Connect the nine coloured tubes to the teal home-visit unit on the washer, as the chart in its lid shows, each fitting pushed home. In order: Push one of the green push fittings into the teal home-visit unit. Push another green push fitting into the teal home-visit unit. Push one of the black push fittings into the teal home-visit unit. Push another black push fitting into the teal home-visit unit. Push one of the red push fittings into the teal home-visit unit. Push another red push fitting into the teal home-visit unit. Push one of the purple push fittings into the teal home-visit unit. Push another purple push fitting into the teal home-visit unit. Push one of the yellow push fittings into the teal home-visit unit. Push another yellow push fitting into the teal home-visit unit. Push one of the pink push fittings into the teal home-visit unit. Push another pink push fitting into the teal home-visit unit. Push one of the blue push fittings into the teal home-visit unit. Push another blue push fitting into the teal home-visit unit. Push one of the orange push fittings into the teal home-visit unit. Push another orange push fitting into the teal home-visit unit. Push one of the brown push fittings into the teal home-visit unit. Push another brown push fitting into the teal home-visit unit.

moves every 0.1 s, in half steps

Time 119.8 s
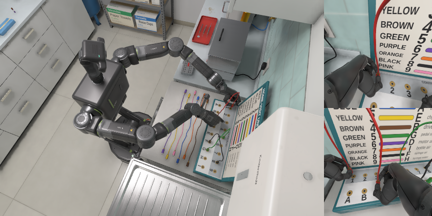C564 R566776366544581540571497430002t517535607i518558608m506546562r490543556l478542551e462726319 L591777383511580441401503486002t516465606i519443608m506454562r490457556l478458550e502722458

Rt501512493i502488492 Lt502489494i502511493r500499499
Rt501511494i502489493r500501499 Ll501500500
Rl501499500 Lm500500501r500500501l501500501
hold
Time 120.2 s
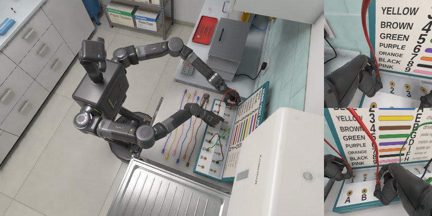C564 R565776366544580540571496429002t516535606i519557608m506546561r490544555l478543550e462726319 L590776383511580441401503486002t517466606i519443608m506454561r490456555l478458550e502722458

hold
Rm500500501r500499501l500500501
R496496498
hold
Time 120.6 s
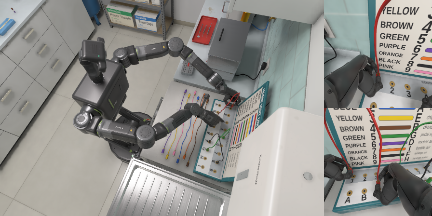C564 R565776366544580540571496429002t516534606i518557608m506546562r490543556l478542550e462726319 L590777383511580441401503486002t517466606i519443608m506454562r490456556l478458551e502722458

hold
hold
R498498498
hold
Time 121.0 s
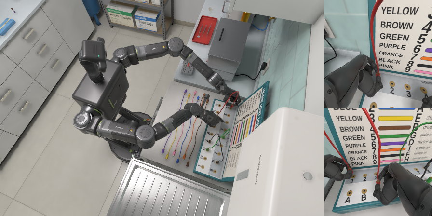C564 R565776366544580540571496429002t516534606i518557608m506546562r490543556l478542551e462726319 L590777383511580441401503486002t517466606i519443608m506454562r490456556l478458551e502722458

hold
hold
R496508498502500498500 L496504498
R496520498e498526500 L496510498
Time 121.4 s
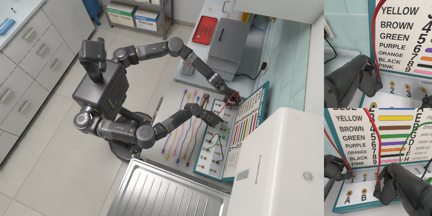C564 R566777366544580540571496429002t516534606i518557608m506546562r490543556l478542551e462727319 L590777383511580441401503486002t517466606i519443608m506454562r490456556l478458551e502722458

R496526496502500498500e498534498 L496516498502500498500
R498520496e498530502 L496516498e502504492
R498514498e498524502 L496514498
R498506500e498520504 L496508498
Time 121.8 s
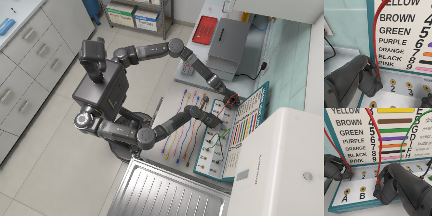C564 R566781366545579541571496429002t516534606i518557608m506546562r490543556l478542551e462732318 L590780383512581442401504486002t517466606i519443608m506454562r490456556l478458551e502723457

R496508500e498520504 L496508500
R496508498t502513493i502488493e498518504 L496508500
R498510498e498516504 L498510500
R498512498t502516491i503486491 L498512498t503486492i502514491
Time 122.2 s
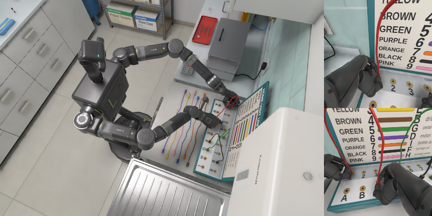C564 R565782365545579541571496429002t518534606i518557608m506546562r490543556l478542551e461735319 L590782383512580442401504486002t517466606i520443608m506454562r490456556l478458551e502724457

R498512500t502518489i503484489 L498512498t503483491i503516489
R498512500t502521487i504482487 Lt502481489i503518487
Rt502523486i504480486 L496510498t503479487i505520486
Rt502525484i504478484 Lt502476485i505522484m500501500
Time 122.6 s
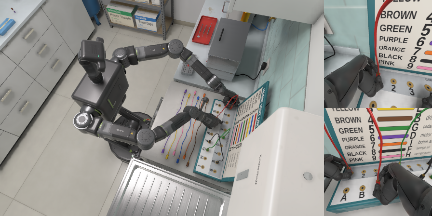C564 R565783366545579541571496429002t518534606i519557607m506546562r490543556l478542551e461736319 L590782383512580442401505486002t518466606i519443608m506454562r490456556l478458551e502724456

Lt502475484i505523483
hold
hold
R498514500 L496514498
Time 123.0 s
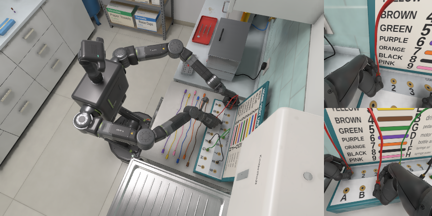C564 R565783366545579541571496429002t518534606i519557607m506546562r490543556l478542551e461736319 L590782383512580442401505486002t518466606i519443608m506455562r490456556l478458551e502724456

R498518502 L496518498
R498524502 L496522498500500502500
R500526502 L496526498
R500530502 L498530496
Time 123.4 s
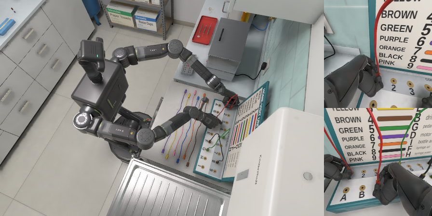C564 R565783366546579541571495429002t518534606i519558607m506546562r490543556l478542551e461736319 L590782383513580441401505486002t518466606i519443608m506455562r490456556l478458551e502725456

R500530502 L498532496
R500524502
R500524504 L498522494
hold
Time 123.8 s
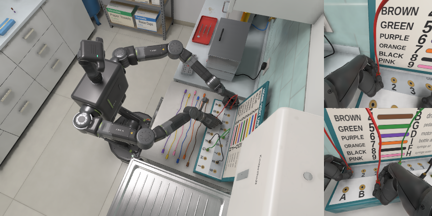C564 R565785366546579541571495429002t519534606i519558607m506546562r490543556l478542551e461737320 L590784383513580441401505485002t519466606i519443608m506455562r490456556l478458551e502726456

hold
hold
R500514500t502521486i504480487 L498512496t502479487i504520486
R498504498t501510495i502491495 L498504498t501490495i502510495
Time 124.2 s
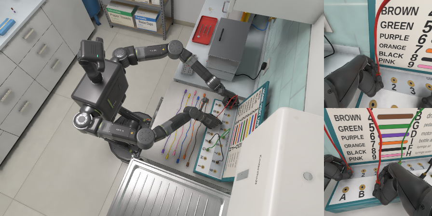C564 R565785366545579541571496429002t519534606i519557607m506546562r490543556l478542551e461737320 L590784383512580441401504486002t519466606i519443608m506455562r490456556l478458551e502726456

R498500498t500499500i500500501 L496502498t500501500i500501500
R498498500i500501500 L496500498i499499500
Rt499498500i499502500 Lt499502500i499498500
R496496500t499497500i499503500 L494498498t499503500i499497500
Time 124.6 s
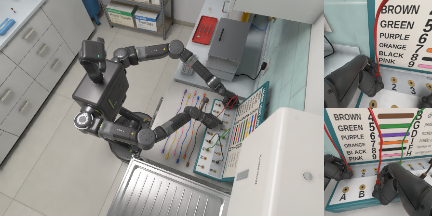C564 R566785366545579541571496429005t519532606i519559607m506546562r490543556l478542551e461737319 L590784383511580442401504486005t519468606i519441608m506455562r490456556l478458551e502725457

R494494500t500497500i499503500 L494494498t500504501i500496500
R494490498i499503500m500500501r500500501l500500501 L494488500t500503500
R486484493t499500500m500499505r500498504l501498504 L492482508t499500500i500497500m500501504r500502503l500502503
R477478487m500499506r500499503l501499503 L489478521m500501506r500501503l500501503
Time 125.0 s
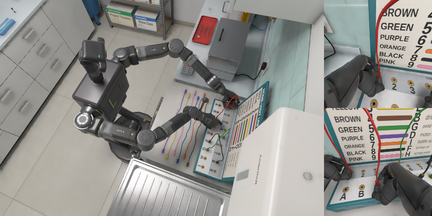C564 R564783365545579541571496429008t518530606i518562607m506545565r490542559l478541553e461736317 L590782384512580442401504486009t518470606i518437608m506456565r490458557l478459552e502724458

R463470482496498502500i500501500m500500506r500498506l501499504 L480470531504500500500i499499500m500500506r500501505l500501503e492474534
R451464482490498506500t500497500i500504500m500500506r500500504l500500503 L470464538510502499500m500500506r500501503l501502504e488464543
R433460487483496511500t499492501i499509500m500499505r500500504l500500503 L454460544522506499500m500500506r500503504e484458549
R420462494477494517500t499487501i498513500m500499504r500500502 L440464549530508498500r500501504l501500502e479458555
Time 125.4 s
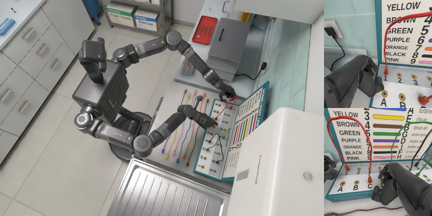C564 R553776362540585535572494431017t517525607i517569608m506544573r490541564l478540557e459730309 L583776393511586450401506488009t518470606i518436608m506456573r490460562l478461557e499718467

R412466494471492521500t498486506i498516506r500500502l500500502 L434466545536510498500r500501503l500500502e478454547
R411476490469490524500t497485512i498516514e497472488 L430476540538510498500r500500502e480458535
R415486482467490524500t499486515i499513515r500499501e491456484 L430484532540510498500r500500502l500500502e481460525
R421492476469490524500t501491510r500499501l501499501 L431488528540510498500t500503500i500498500
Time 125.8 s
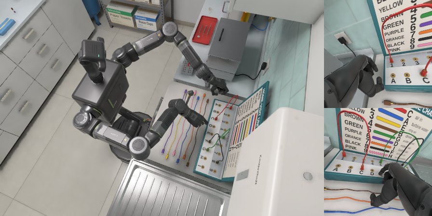C564 R536772359525595517577491437046t515505621i515590623m506544574r490541565l478540559e456721303 L570772402511596472401510497009t518470606i518436608m506456574r490460566l478461559e495709476

R424498470467492524500t500496505 L431498526540510500500t499508500i499492499l501500501
R426496470467492526500 L433496523540510500500t498513501i498487499
R430498469467492526500 L435500521540510500500t497514506i497484506e494486504
R432500467467492526500 L435500521540510498500t497515513i498483515e496494504
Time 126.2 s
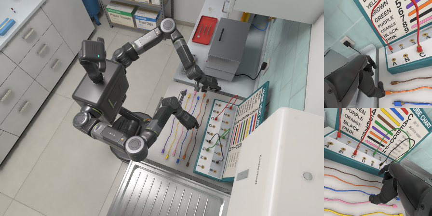C564 R521772352509600496582490444048t515504624i515590625m506544574r490540566l479539559e455713301 L557772408511599499401511506032t515485611i515420613m506456574r490460566l479461559e492704478

R436502467467492524500 L437502519538510498500t499513515i500491515e498490498
R436502467467490524500 L439502519538510498500t501509510i501497508
R436504465467490524500 L437504517540510500500t501503504i501498503
R436504463467492524500 L437504517540508500500t500501501i500498501e507502486
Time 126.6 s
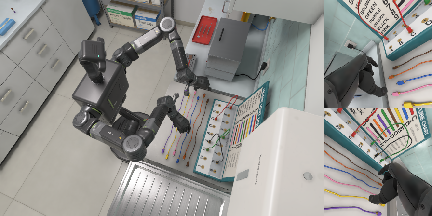C564 R508773344494596474587492451048t515504624i515590625m506544574r490540566l479539559e453708301 L544773413513596524402509516047t515496624i515411625m506456574r490460566l479461559e492702478

R436506463467492524500 L435506517540508498500
R436506465467492524500 L435508519538510498500
R436510465469492522500 L437510517538510498500
R434514461467492522500 L435514517540510498500e515506471
